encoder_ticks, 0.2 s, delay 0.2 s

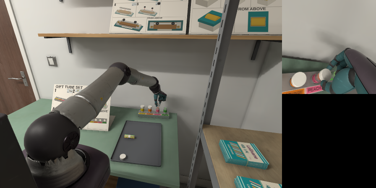R joints 6 78 -19 35 11 32 14, 820 -174 107, 0 0 -100, 90 -43 0, 15, tips 15 26 124, 15 68 126, 7 44 66, -10 41 59, -21 41 53. Torso joints 781. Base. Camera -158 -270 612, 89 21 -40, 23 -97 1
2119,2941,1832,2452,2176,2408,2202,15,15,26,124,15,68,126,7,44,66,-10,41,59,-21,41,53,781,0,0,2048

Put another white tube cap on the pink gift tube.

2111,2944,1827,2485,2175,2348,2209,1,15,32,124,16,61,124,7,44,67,-10,41,59,-21,41,53,781,0,0,2048
